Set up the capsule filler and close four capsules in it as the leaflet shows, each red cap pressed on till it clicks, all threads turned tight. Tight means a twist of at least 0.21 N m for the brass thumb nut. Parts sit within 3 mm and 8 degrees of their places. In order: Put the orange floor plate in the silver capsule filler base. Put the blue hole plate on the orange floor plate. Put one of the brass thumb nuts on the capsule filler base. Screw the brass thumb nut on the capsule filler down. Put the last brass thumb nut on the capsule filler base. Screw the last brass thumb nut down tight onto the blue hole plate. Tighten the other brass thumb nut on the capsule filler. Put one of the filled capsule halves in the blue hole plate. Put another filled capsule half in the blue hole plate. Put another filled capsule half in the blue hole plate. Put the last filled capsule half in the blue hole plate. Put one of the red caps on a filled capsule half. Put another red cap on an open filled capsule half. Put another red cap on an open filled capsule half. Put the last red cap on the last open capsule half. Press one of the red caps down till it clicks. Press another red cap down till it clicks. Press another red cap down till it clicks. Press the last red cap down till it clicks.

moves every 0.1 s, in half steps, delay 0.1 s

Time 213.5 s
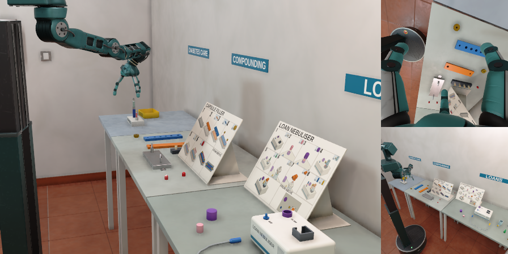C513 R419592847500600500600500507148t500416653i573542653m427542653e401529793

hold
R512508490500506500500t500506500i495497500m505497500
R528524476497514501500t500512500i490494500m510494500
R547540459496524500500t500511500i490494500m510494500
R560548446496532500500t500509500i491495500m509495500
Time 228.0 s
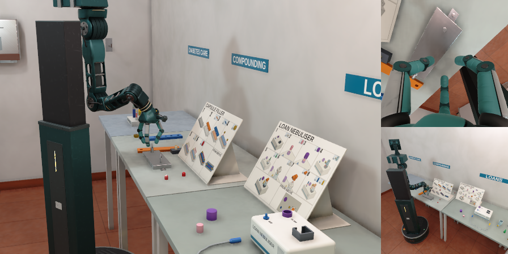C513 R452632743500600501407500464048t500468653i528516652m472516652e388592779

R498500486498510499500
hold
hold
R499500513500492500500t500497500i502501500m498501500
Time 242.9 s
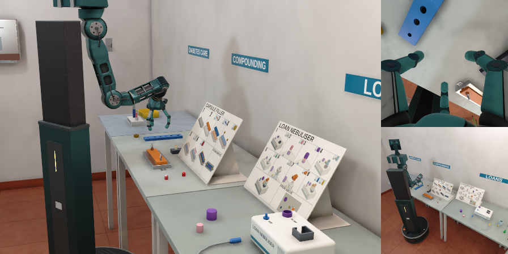C513 R454634832501600499554499416092t500446653i547527652m453527653e406589790

R502500553503462497500
R502500553505464495500
R500500556508466492500
R500502556508466492500
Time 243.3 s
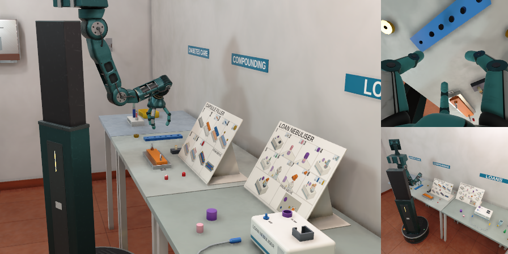C513 R455634844504600502575499434092t500446653i547527652m453527653e411587797

R500506556506464492500
R502512553502464493500
R503520549499464496500
R503528541496464501500
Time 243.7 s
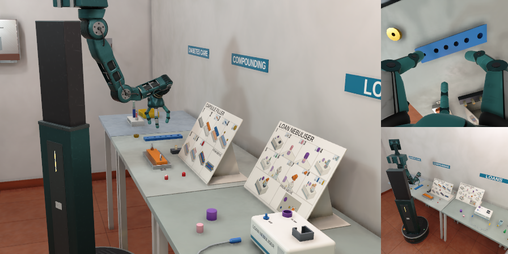C513 R455636856508599507590496456092t500446653i547527652m453527653e416583804

R502536531489466507500
R501538520488474509500
R501534510492484508500
R499524502495492505500
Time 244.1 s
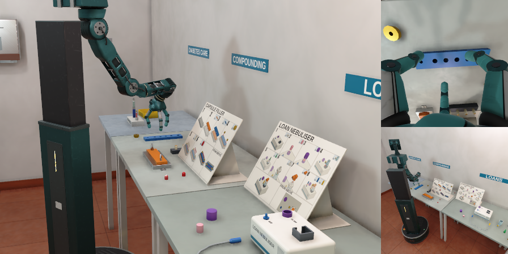C513 R455643862502600501597498477092t500446653i547527652m453527653e423576814

hold
hold
R499500498
hold
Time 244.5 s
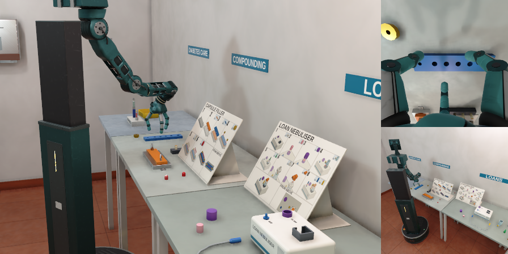C513 R455645862500600500598500480092t500446653i547527652m453527653e424575815

R502508499
R502522499
R502534499
R502540499
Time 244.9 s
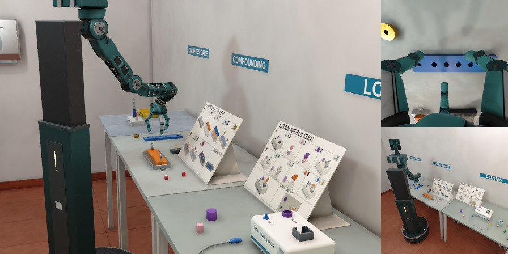C513 R455649862500600500598500479092t500446653i547527652m453527653e425574815

R502536499
R500528500
R500518500
hold
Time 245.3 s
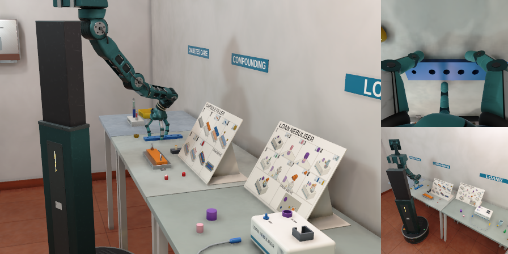C513 R455656862500600500598500479092t500446653i547527652m453527653e428572818

hold
Rt500502500i497498500m502499500
Rt500508500i492496500m507496500
Rt500512500i489494500m510494500
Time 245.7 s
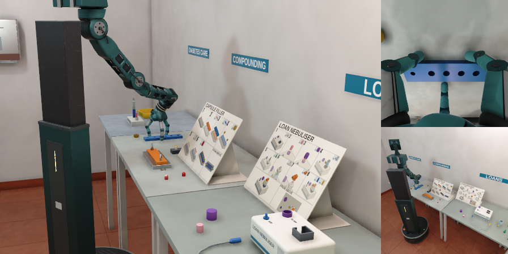C513 R456656862501600500598499479090t500447653i546526652m453527653e428572818

Rt500512500i490494500m510494500
Rt500512500i490494500m510494500
Rt500511500i490494500m511494500
Rt500506500i499500500m500500499
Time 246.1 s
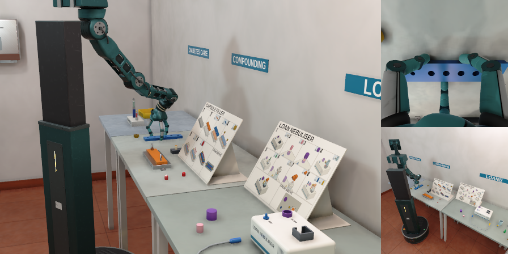C513 R456656862500600500598500479065t500461653i534520652m462522653e428572818

Ri499500500m501499500
Rt500510496i488493496m514492496
Rt500519493i476486490m528484491
R500500500t500525490i469483485m536479485
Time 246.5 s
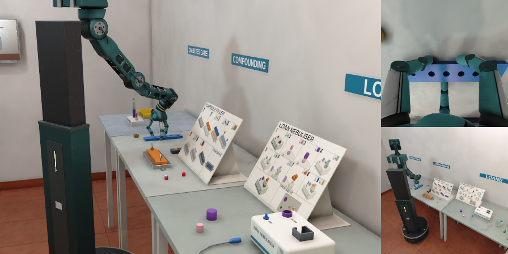C513 R456656862500600500598500479056t500468651i528516651m461523652e428572818

R500484500t500521492i474486487m537479484
R499464498i477487488m536479485
R500446494505502495500i480488489
R500434485510504489500
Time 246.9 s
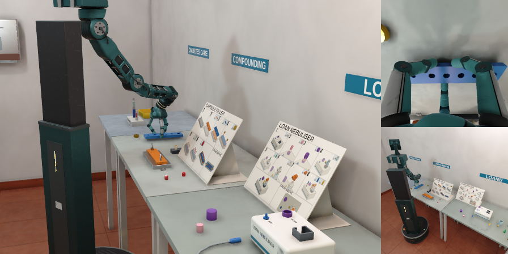C513 R456649861502600501598498479049t500475649i521512649m459524653e424576814

R498434478516508483500
R497442474521510478500
R498448469524510475500
R499450465524508473500
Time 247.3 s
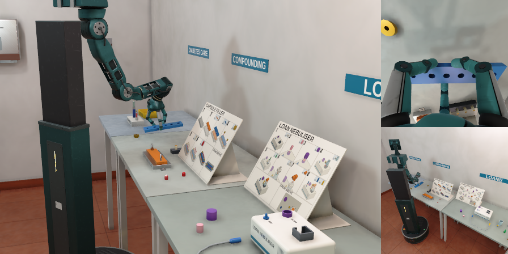C513 R456637856517597515595488472048t500475649i521512649m458524653e412585801

R501450458521504470500
R500452452518498468500
R501456448514494467500
R500462446512492466500
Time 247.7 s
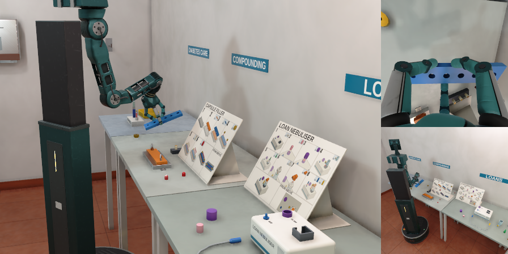C513 R456626846538588528591471469048t500475649i521512649m458524653e399591789

R501470448505488464500
R499476451501486465500
R500480454495484466500
R500484454492484469500
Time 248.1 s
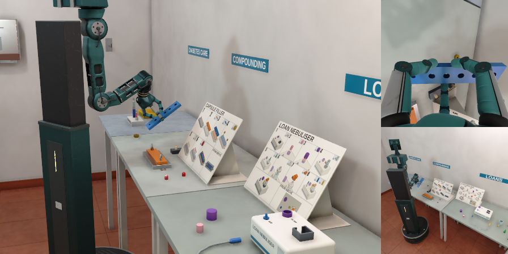C513 R457621836556575535583449478048t500475649i521512649m458524653e386592780

R501488458488482470500
R501490458486482471500
R500492461484482471500
R500492463481480474500
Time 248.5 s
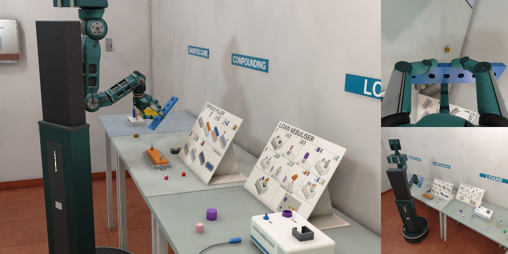C513 R457618827566565536572430494048t500475649i521512649m458524653e377591775

R501494465479480477500
R501496465478480479500
R501498467476480480500
R501500467474480482500
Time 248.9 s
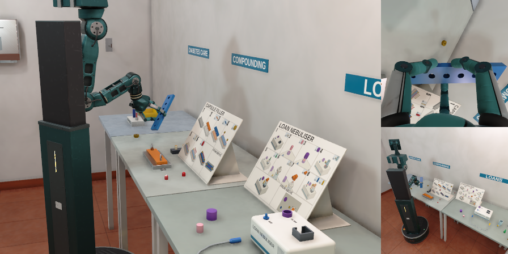C513 R458617818571560537557420520048t500475649i521512649m458524653e371590773

R500500469473480484500
R500500469472482487500
R502500468470482489500
R502502468469480492500
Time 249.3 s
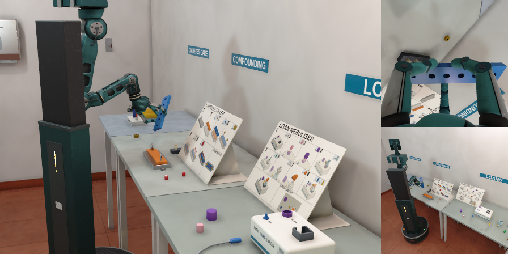C513 R458617812571561535546422542048t500475649i521512649m458524653e369589772

R502502468469480494500
R502502468468482496500
R501504467468482498500
R501504467469482500500
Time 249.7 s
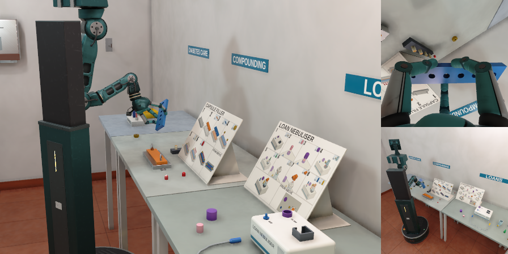C513 R458618805568566531536433565048t500475649i521512649m458524653e369589772

R501506465468482503500
R503506464466484505500
R504508462467484509500
R504508462470486510500
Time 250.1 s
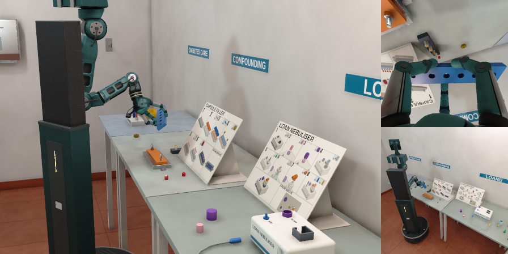C513 R459620797562576522528453584048t500475649i521512649m458524653e371590773

R503510458471488514500
R503512456469488517500
R504514451472488520500
R505516449473490524500
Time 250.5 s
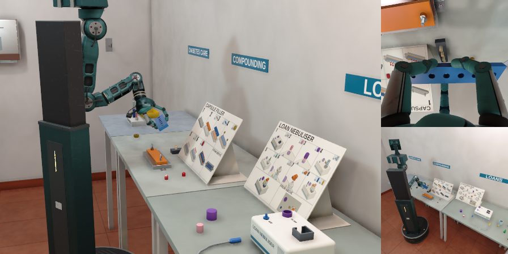C513 R459623787550586510524475594048t500476649i521512649m458524653e376591777

R506518445477492529500
R505520441481494530500
R506522436486498533500
R507524434491498536500
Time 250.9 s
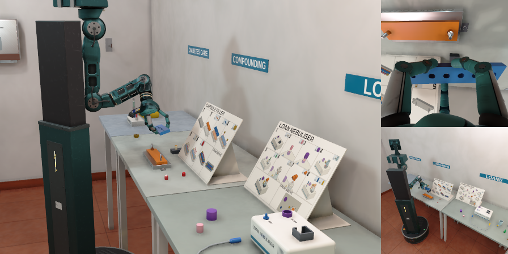C513 R459628774528596499522495597048t500476649i521512649m458524653e385592780

R507524434497500536500
R507524434501502535500
R505518443503500528500
R503508458503498518500
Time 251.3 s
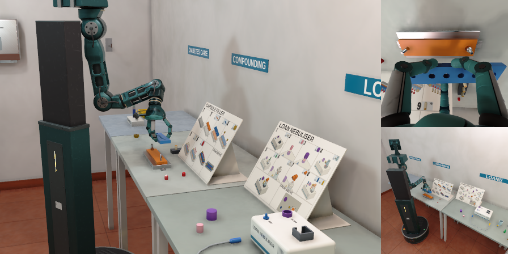C513 R460633760503600499523500597048t500476649i521512649m458524653e398591780

R500502477502498508500
hold
hold
hold
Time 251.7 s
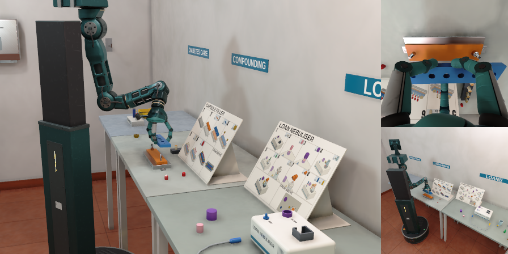C513 R460634757500600500522500598048t500476649i521512649m458524653e400591780

R493506488502500499500
R487514475504500499500
R481516468504500499500
R479516468504500499500
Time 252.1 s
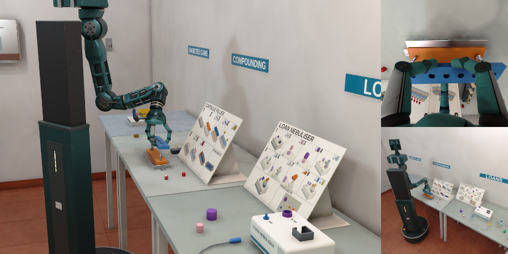C513 R458636753500600502522498598048t500476649i521512649m458524653e398591779

R484514477504500499500
R494512491
R499512498
R500512500
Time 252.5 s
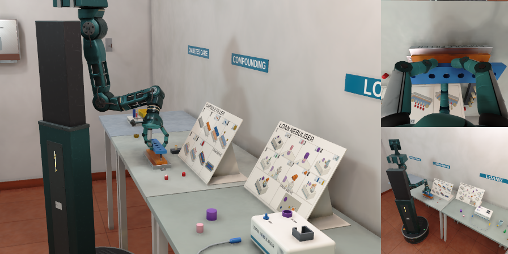C513 R456639750500600504522496598048t500476649i521512649m458524653e396591779

R500512500
R500512500
R498508501
hold
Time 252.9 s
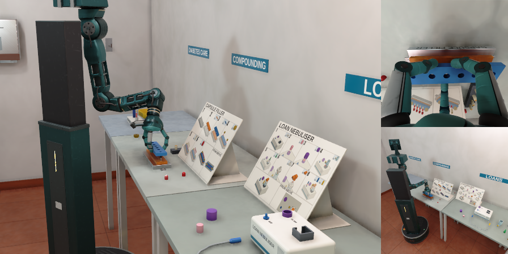C513 R456642750500600504522496598047t500476649i520512649m458524653e395591779

R500500500
hold
R500500500
R500506500
R500516500
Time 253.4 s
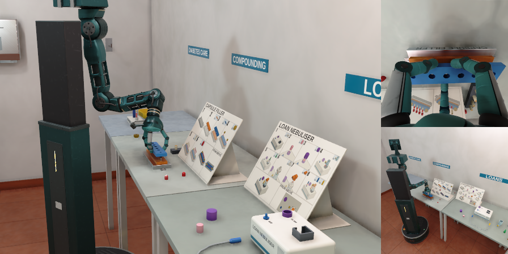C513 R456643750500600504522496598047t500476649i520512649m458524653e395591779

R500522500
R500522500
R500518500
R500520500
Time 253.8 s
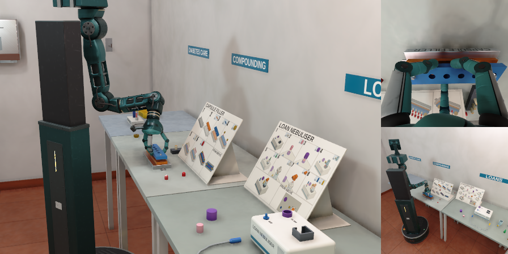C513 R456648750500600504521496598046t500478648i519511648m457525652e395591779

R502510499
hold
hold
R500500500t500508497i486492493m536479488
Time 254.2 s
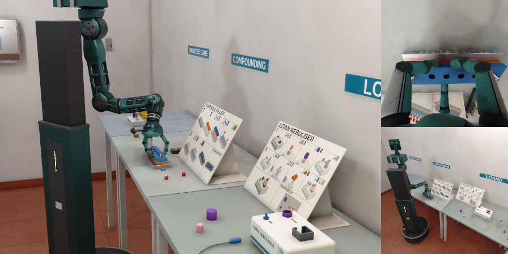C513 R456648750501600504521496598046t500478648i519511648m457525652e395591779

R502498499t500495501i500500499m523487495
R502496499t500480504i516509504m507496500
Rt500475504i522513504m501500500
R498496499t500477503i523513503
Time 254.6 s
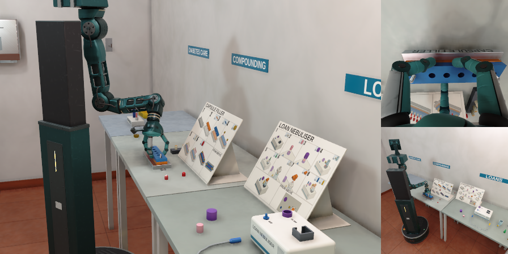C513 R456648750501600504521496598066t500461652i531518652m458524653e395591779

R496492499t500489501i513508501
R498480499t500498500i504502500
R500468500
R500460500i498499500
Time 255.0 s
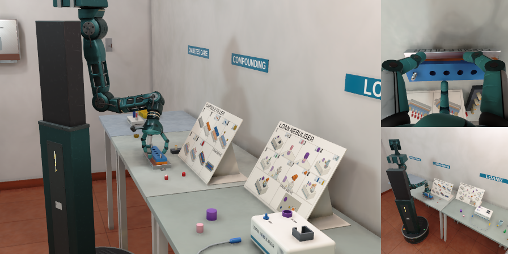C513 R456644750500600504522496598082t500451653i543525653m458525653e395591779

R500462500
R500476500
hold
hold
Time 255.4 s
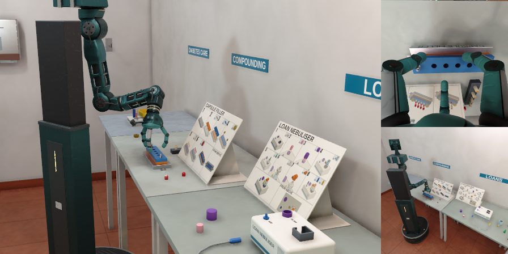C513 R456638750500600504522496598081t500451653i542524653m458524653e396591779

hold
R507486512500492500500t500506500i495497500m505497500
R516472527500484500500t500511500i490494500m510494500
R524474543499474498500t500512500i489494500m510494500
R529486554498466499500t500512500i489494500m511494500
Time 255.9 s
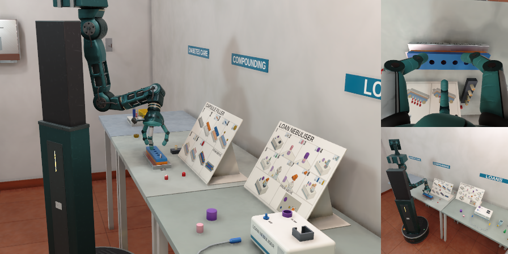C513 R458635753500600504514496599066t500459653i536521653m464521653e397591779

R531494560498464501500t500507498i492495498m508495498
R533498560500464500500t500522492i473485488m527484488
R532500558501464498500t500502499i498499499m502499499
R532502558499462498500t500514496i483490493m517490493
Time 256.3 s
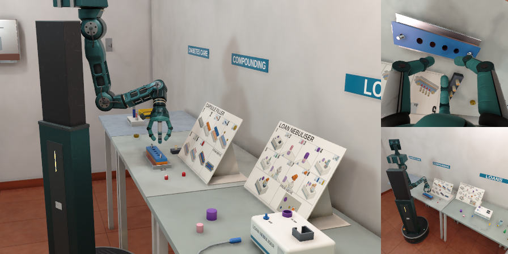C513 R465634766500600502487498599025t500477649i517510648m483510648e399591781

R530500558499464498500t500491504i512507505m488507505
R530500558500464500500
R533500560500464500500m488507505
R533500560499464498500t500496501
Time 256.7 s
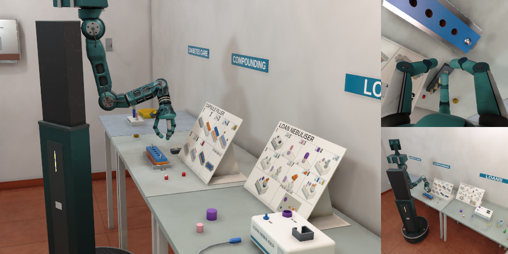C513 R471634779499600501460498592040t500471652i524514651m476514651e402590783

R533500560501464498500i502501501
R532500558502462499500
R532498558500462500500
R532498558499464498500
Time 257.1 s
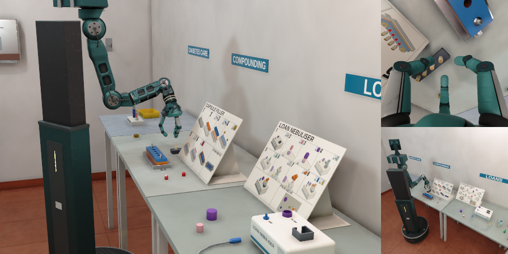C513 R478634791499600501437499577046t500469652i527516652m473515652e406589787

R530500558499464498500
R531500560500464500500
R533500560500464500500
R532500558502464499500
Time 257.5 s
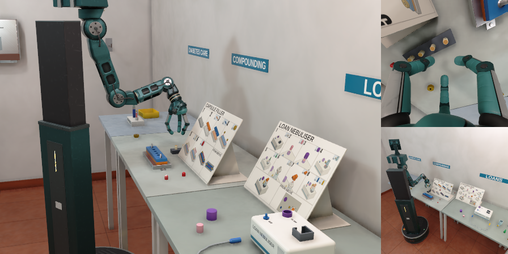C513 R485634804499600500418499557046t500469652i527516653m473515652e412588791

R532500558502464499500
R532500558500464500500
R530500558499464498500
R530500558501464498500
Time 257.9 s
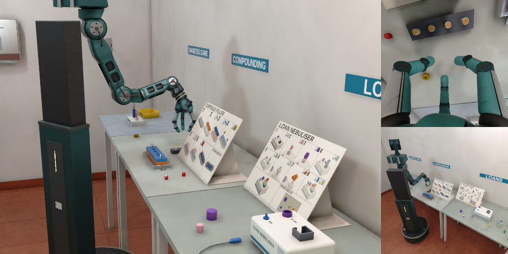C513 R492634817499600500406499533046t500469652i527516653m473515652e418585795

R533500560502462499500
R532502558500464500500
R532506558500464500500
R531512560502464499500
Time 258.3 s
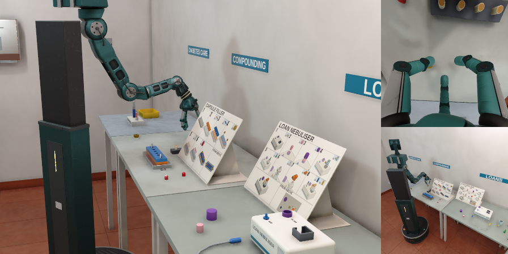C513 R499634830499600499400499506046t500469652i527516653m473515652e425580801

R530526558502464499500
R529540552502466499500
R520546536501478498500
R509542516501490498500
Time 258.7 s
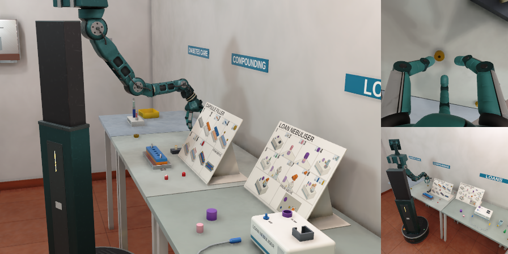C513 R506642842499600500402499479046t500469652i527516653m473515652e432574806

R501526504
R500508500
R499500498500500500500
hold
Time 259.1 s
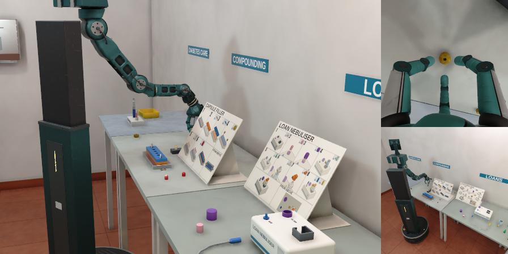C513 R506645843500600500402500478046t500469652i527516653m473515652e433574807

R500500500
R500504500
R500516500
R500526500
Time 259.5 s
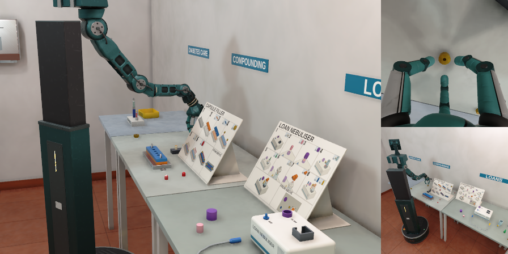C513 R506646843500600500402500478046t500469652i527516653m473515652e433573807

R500536500500498500500
R502540499
R502534499
R500524500
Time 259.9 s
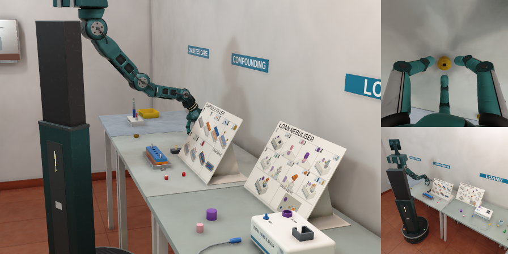C513 R506654842499600500403499477046t500469652i527516653m473515652e437570809

hold
hold
hold
Rt500505500i495497500m505497500
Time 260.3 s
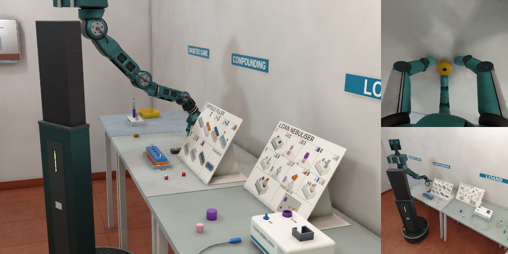C513 R506656842500600500403500477046t500469652i527516652m473515652e438569809

Rt500511500i490494500m510494500
Rt500502499i497498499m503498499
R500502500t500508497i490494496m510494496
Rt500513495i483490492m517490492
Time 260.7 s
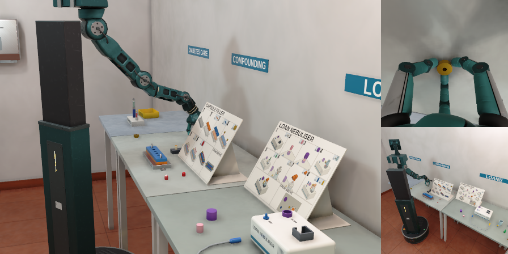C513 R506656842500600500403500477032t500475652i521512652m480512652e438569809

Rt500517494i480488490m520488490
hold
hold
R500490500
